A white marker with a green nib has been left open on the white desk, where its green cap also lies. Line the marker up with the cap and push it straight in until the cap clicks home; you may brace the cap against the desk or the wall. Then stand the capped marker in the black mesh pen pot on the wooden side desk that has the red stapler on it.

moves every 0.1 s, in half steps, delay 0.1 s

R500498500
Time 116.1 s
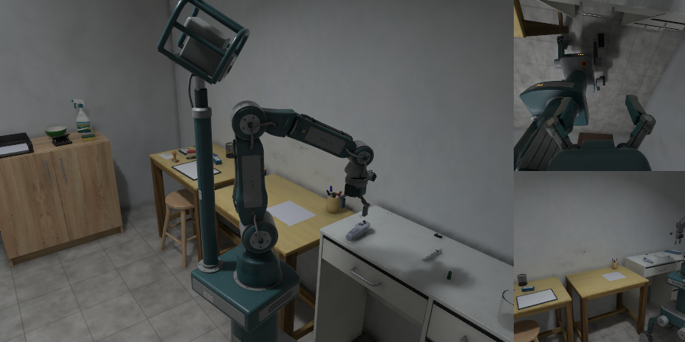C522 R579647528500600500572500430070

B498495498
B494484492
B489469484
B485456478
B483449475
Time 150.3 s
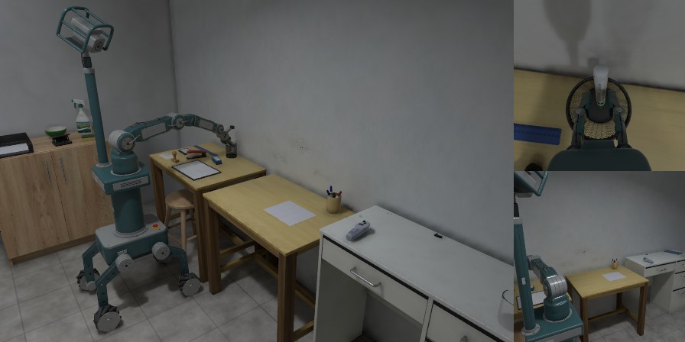C522 R457713911546574548572500431021

R495480493
R492466489500500500505
R485448481
R476438472500500500516
R462430459500500502500
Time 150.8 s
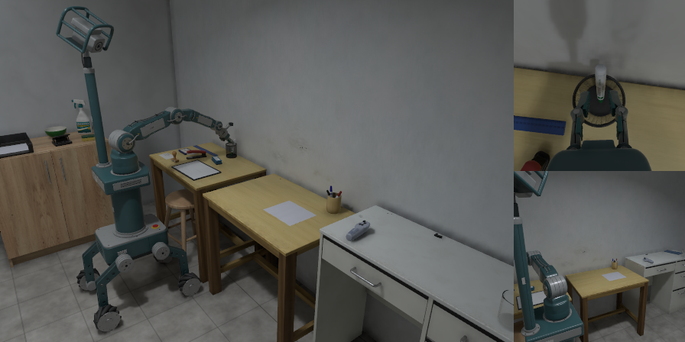C522 R454704907547574548572500431033

R450428445497500504519
R444430436493500507500
R440436433488500512521
R443442438486500514500
R450448445488500512512
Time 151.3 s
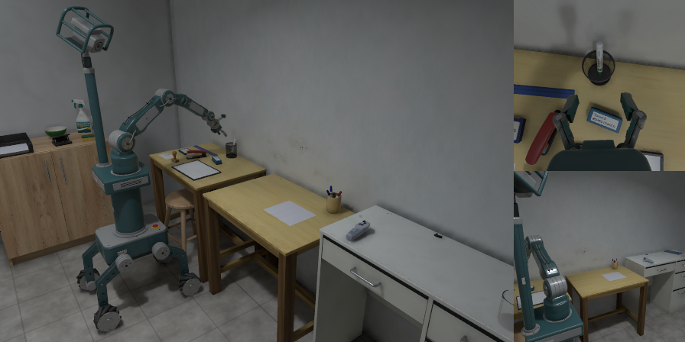C522 R439686891541581543572500431065

R462462457490500509500
R475474470493500507500
R486486484
hold
hold
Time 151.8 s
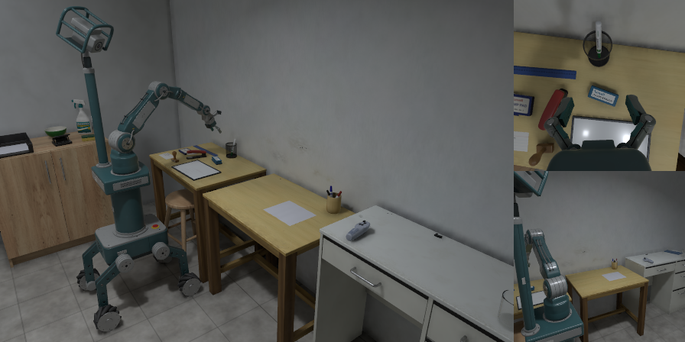C522 R433681885537585539572500431070

hold
hold
hold
hold
hold
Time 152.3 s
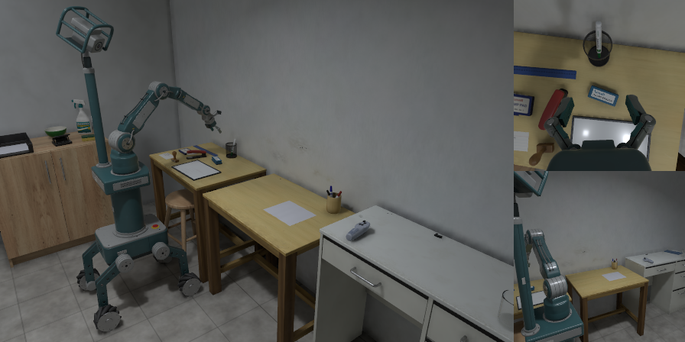C522 R433681885537585539572500431070

hold
hold
hold
hold
hold
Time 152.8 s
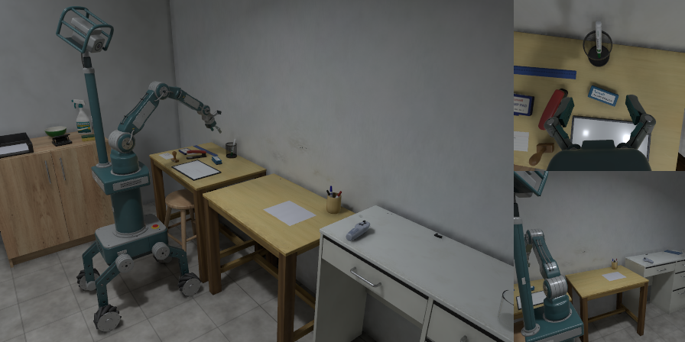C522 R433681885537585539572500431070

done
